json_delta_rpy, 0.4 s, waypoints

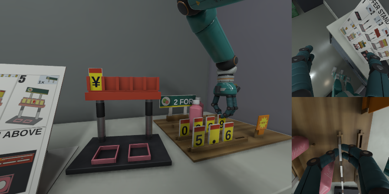R 226 -629 98, -1 -1 -100, -86 51 0, 0, tips 0 -9 145, 12 8 146, -12 8 146. L 390 323 375, 50 1 -86, 30 -94 17, 126, tips 0 75 145, 12 -74 147, -12 -74 147. Base. Head -46 6. Camera 172 -66 226, 69 -71 -11, -72 -70 0

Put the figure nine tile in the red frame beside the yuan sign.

{"right": {"position": {"x": 0.2, "y": 6.3, "z": 80.6}, "rotation": {"roll": 0.3, "pitch": -0.4, "yaw": -0.5}, "thumb": {"thumb_x": 0.0, "thumb_y": 11.9, "thumb_z": -5.8}, "index": {"index_x": 0.0, "index_y": -8.6, "index_z": -3.9}, "middle": {"middle_x": 0.0, "middle_y": -8.4, "middle_z": -3.3}}, "left": {"position": {"x": -0.1, "y": 0.3, "z": 0.0}}, "base": {"forward": 0.0, "left": -0.2, "turn_left": 0.0}, "head": {"pan": 0.1, "tilt": 0.0}}
